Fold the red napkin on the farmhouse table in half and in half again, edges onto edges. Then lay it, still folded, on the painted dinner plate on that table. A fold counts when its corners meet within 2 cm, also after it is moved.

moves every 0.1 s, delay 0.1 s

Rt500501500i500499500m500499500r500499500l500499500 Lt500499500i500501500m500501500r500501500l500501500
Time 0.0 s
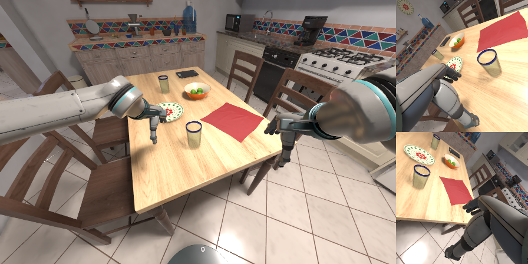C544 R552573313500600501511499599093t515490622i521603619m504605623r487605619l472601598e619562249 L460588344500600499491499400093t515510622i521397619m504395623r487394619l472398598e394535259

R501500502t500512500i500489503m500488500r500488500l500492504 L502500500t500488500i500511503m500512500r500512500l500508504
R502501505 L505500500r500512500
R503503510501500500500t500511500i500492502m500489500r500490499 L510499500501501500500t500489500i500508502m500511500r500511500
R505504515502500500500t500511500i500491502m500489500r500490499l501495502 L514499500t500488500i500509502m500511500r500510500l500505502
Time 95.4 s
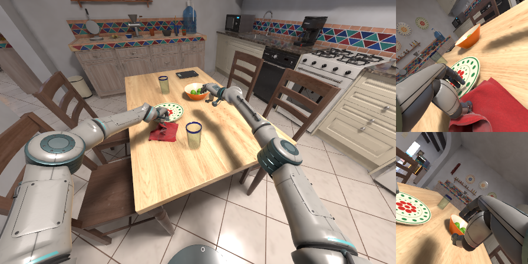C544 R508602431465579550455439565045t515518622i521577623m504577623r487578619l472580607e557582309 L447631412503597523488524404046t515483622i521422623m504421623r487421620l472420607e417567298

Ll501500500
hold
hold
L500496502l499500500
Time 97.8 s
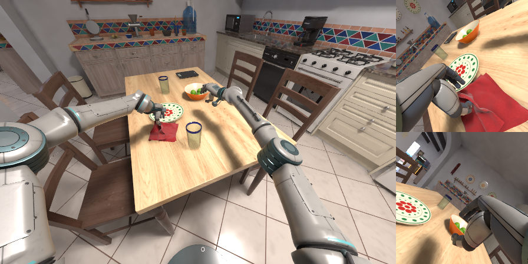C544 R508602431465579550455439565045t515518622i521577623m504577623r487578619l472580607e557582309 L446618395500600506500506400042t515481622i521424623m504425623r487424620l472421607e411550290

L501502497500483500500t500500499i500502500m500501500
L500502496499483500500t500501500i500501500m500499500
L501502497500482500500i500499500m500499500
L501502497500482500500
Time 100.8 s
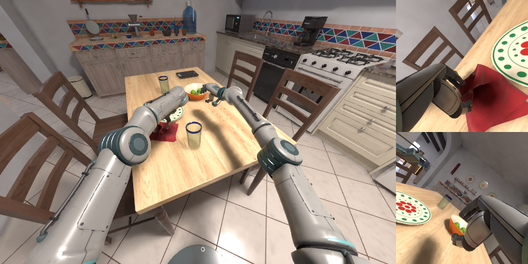C544 R508602431465579550455439565045t515518622i521577623m504577623r487578619l472580607e557582309 L448622387497600499600503505040t515480622i521425623m504425623r487424620l472423607e454565303

L498514501
L498516502
L498514502
L498511501
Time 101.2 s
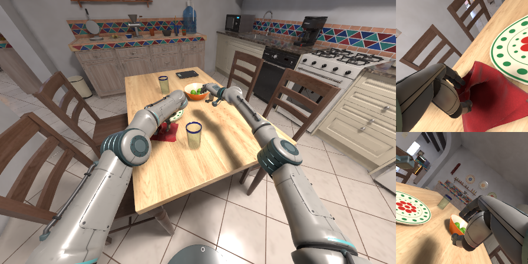C544 R508602431465579550455439565045t515518622i521577623m504577623r487578619l472580607e557582309 L447629387497600499600503505040t515480622i521425623m504425623r487424620l472423607e454569304

L499506500
hold
L500500500
Lt500495500i500504500m500504500r500506500l500506500
hold
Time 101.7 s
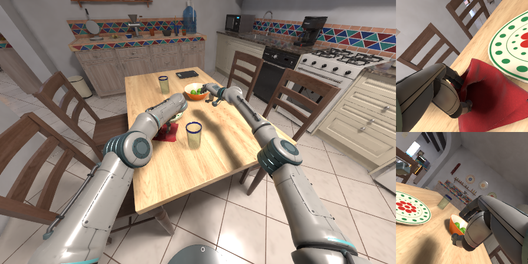C544 R508602431465579550455439565045t515518622i521577623m504577623r487578619l472580607e557582309 L446631387497600499600503505040t515480622i521425623m504425623r487425620l472423607e453570304

Li500504500m500504500r500506500l500506500
Lt500496500i500503500m500504500r500506500l500508500
Li500503500m500504500r500506500
Lt500497500i500503500m500504500r500506500l500506500
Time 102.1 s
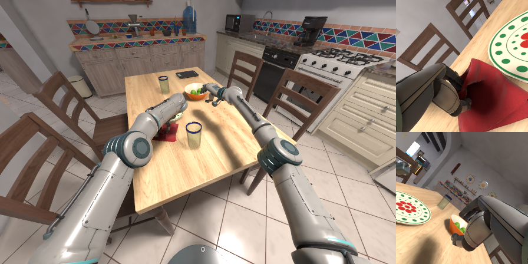C544 R508602431465579550455439565045t515518622i521577623m504577623r487578619l472580607e557582309 L446631387497600499600503505029t515474622i521430623m504430623r487433620l472433608e453570304

Lt500496500i500503500m500504500r500506500l500504500
Lt500496500i500503500m500504500r500506500l500504500
Lt500496500i500503500m500504500r500506500
Lt500496500i500503500m500504500r500506500l500503500
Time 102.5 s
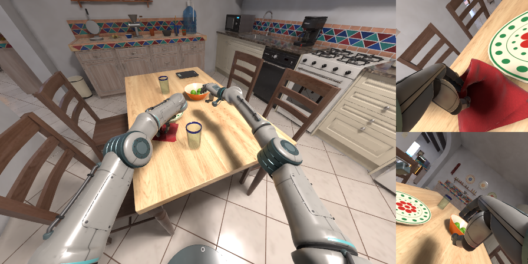C544 R508602431465579550455439565045t515518622i521577623m504577623r487578619l472580607e557582309 L446631387497600499600503505021t515470622i521434623m504435622r487441620l472438608e453570304

Lt500496500i500504500m500504500r500506500l500503500
Lt500496500m500504500r500506500
Lt500496500i500504499m500504500r500506500l501503500
Lt500496500i500504499m500504500r500505500l501503500
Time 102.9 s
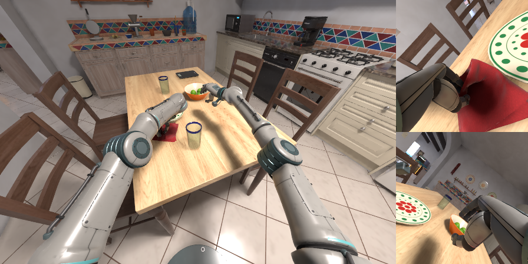C544 R508602431465579550455439565045t515518622i521577623m504577623r487578619l472580607e557582309 L446631387497600499600503505012t515465622i521438623m504440623r487448620l472442608e453570304

Lt499496500m500504500l500504500
Lt499496500i500500501m500504500l500504499
Lt500495500m500504500l500505499
Lt500495500m500504500l500504499
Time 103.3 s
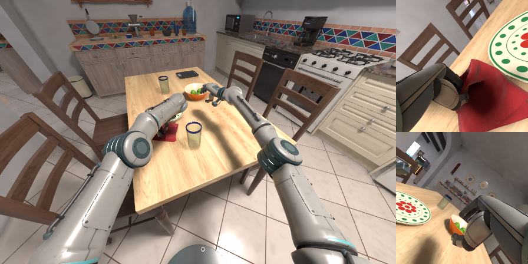C544 R508602431465579550455439565045t515518622i521577623m504577623r487578619l472580607e557582309 L446631387497600499600503505003t515461622i521440622m504445623r487452620l472446607e453570304

Lt500495500i500503499m500504500
Lt500495500i500505499m500504500
Lt500495500i500503500m500505500l500501500
Lt500494499i500499500
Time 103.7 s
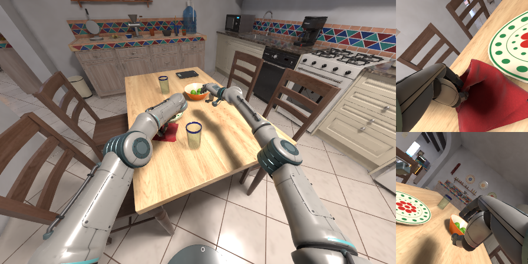C544 R508602431465579550455439565045t515518622i521577623m504577623r487578619l472580607e557582309 L446631387497600499600503505000t515458623i521442622m504448624r487452620l472450606e453570304

Li500504499
Lt500498498
hold
Li500505498
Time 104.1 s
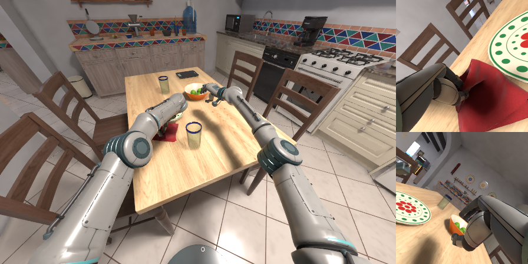C544 R508602431465579550455439565045t515518622i521577623m504577623r487578619l472580607e557582309 L446631387497600499600503505000t516457623i522443622m504449625r487452620l472450606e453570304

Lt499498499i500505499
hold
Li499498501
Li499505498
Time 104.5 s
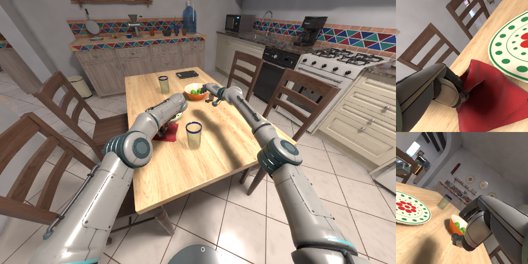C544 R508602431465579550455439565045t515518622i521577623m504577623r487578619l472580607e557582309 L446631387497600499600503505000t516459623i522445621m504450624r487452620l472450606e453570304

Lt500495498i499503499m500503498
Lt500491496i500506498m500504498
Lt501486494i499507497m501506497
Lt501485494
Li499508498
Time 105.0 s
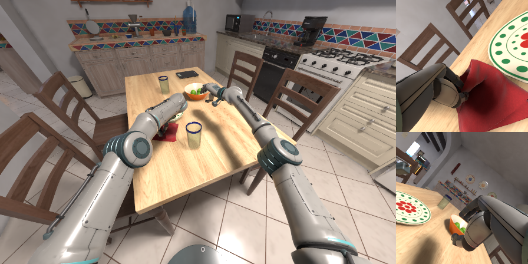C544 R508602431465579550455439565045t515518622i521577623m504577623r487578619l472580607e557582309 L446631387497600499600503505000t516459623i521446621m504451624r487452620l472450606e453570304

L498497500
L496493500
L494490500
L493488500
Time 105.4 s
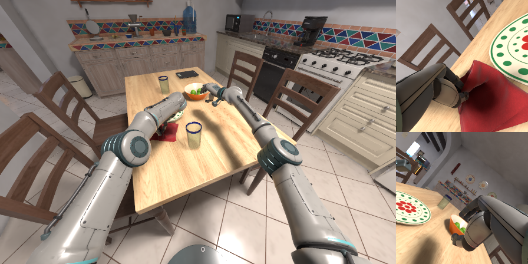C544 R508602431465579550455439565045t515518622i521577623m504577623r487578619l472580607e557582309 L445629387497600499600503505000t516459623i521446621m504451624r487452620l472450606e452568304

L490488500
L488492499
L486496500
L485501500
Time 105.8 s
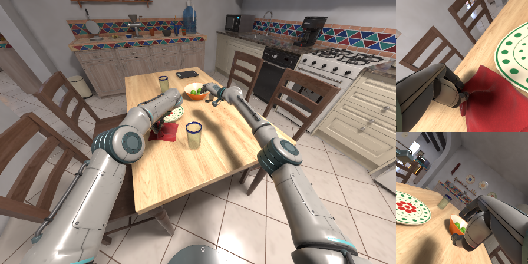C544 R508602431465579550455439565045t515518622i521577623m504577623r487578619l472580607e557582309 L440625387497600499600503505000t516459623i521446621m504451624r487452620l472450606e449564304

L486505500
L489508500
L491510500
L492512500
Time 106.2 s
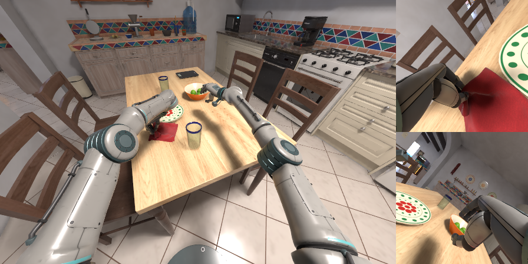C544 R508602431465579550455439565045t515518622i521577623m504577623r487578619l472580607e557582309 L435627387497600499600503505000t516459623i521446621m504451624r487452620l472450606e446564304

L494510500
L496507500
L498503500
L499501500
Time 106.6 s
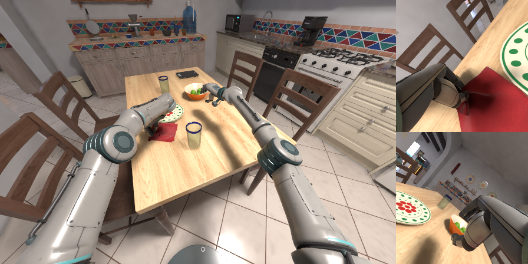C544 R508602431465579550455439565045t515518622i521577623m504577623r487578619l472580607e557582309 L433631387497600499600503505000t516459623i521446621m504451624r487452620l472450606e444566304

hold
hold
L498500499t501487495i500506498m500504498r500499500l500499500
L495500499t500493497i500503499m500499499r500495500l499496501
L494500500501500501500t499506499i500493502m499488500r500486500l499486502
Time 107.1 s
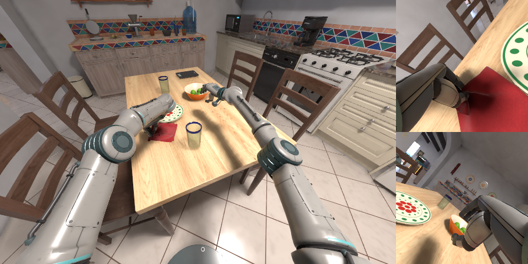C544 R508602431465579550455439565045t515518622i521577623m504577623r487578619l472580607e557582309 L431631387497600499600503505000t516459623i521446621m504450624r487451620l472449606e443565304

L495501500500500502500t499503499i500497501m500492499r500492500l501493501
L494501499500500503500t499514500i499486502m500487500r501487500l501485501
L493501498500500504500t500506500i500496501m500495499r500496499l501496500
L492501497500500505500t500511500i500490501m500489500r501493499l500489500
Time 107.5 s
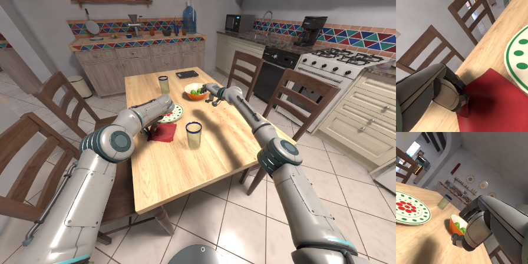C544 R508602431465579550455439565045t515518622i521577623m504577623r487578619l472580607e557582309 L429631386492600500600508505017t515469622i521436623m504437623r488437620l472435608e442564304

L492501494499500505500t500504500i500497500m500496500r500496500l500496500
L491501492500500504500t500508500i500491500m500491500r500490500l500491499
L490500490500500502500t500503500i500497500m500497500r500495500l500496500
L489500489500500501500t500508500i500492500m500492500r500491500l500492499
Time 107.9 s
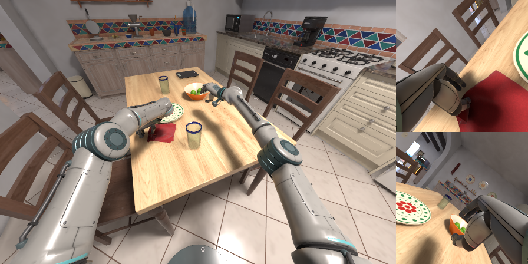C544 R508602431465579550455439565045t515518622i521577623m504577623r487578619l472580607e557582309 L424632383487599499599513505031t515475622i521429623m504429623r488429619l472427608e440561303

L488500488t500504500i500496500m500496500r500496500l500496500
L489500487t500507500i500494500m500494500r500494500l500494499e490484494
L489500487
L488499488r500497500
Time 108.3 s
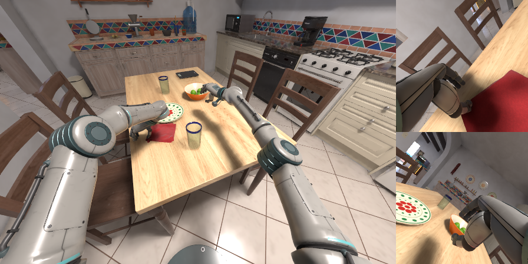C544 R508602431464579550455439565045t515518622i521577623m504577623r487578619l472580607e557582309 L419632378486599500599514505044t515482622i521423623m504423623r488423619l472420607e434554300

L488499489
L491496491500502500500
L494492494500504500500
L496487496500508500500
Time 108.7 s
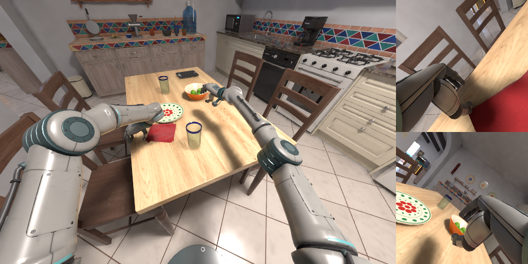C544 R508602431465579550455439565045t515518622i521577623m504577623r487578619l472580607e557582309 L415630374486599500599514502046t515483622i521422623m504422623r488421619l472420607e430549297

L499486498499513500500
L505486502499516499500
L510487505500518498500
L513488506500518498500
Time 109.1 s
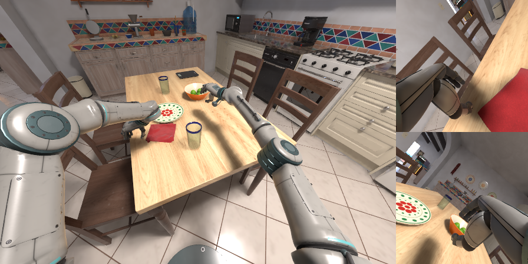C544 R508602431465579550455439565045t515518622i521577623m504577623r487578619l472580607e557582309 L417624374488599502597512479046t515483622i521422623m504422623r488421619l472420607e425542292

L513490506500518499500
L516492507500519499500
L519495506499518498500
L521498505499518498500
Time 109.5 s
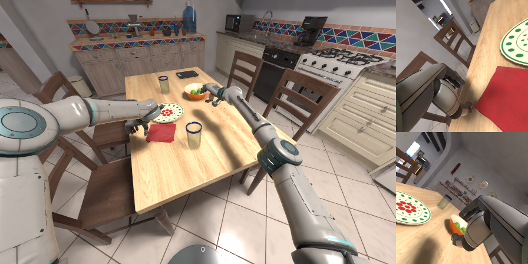C544 R508602431465579550455439565045t515518622i521577623m504577623r487578619l472580607e557582309 L424621377491600504588510453046t515483622i521422623m504422623r488421619l472420607e422539288

L522500506499518499500
L522501506499518499500
L523502505499519499500
L523501505499519499500
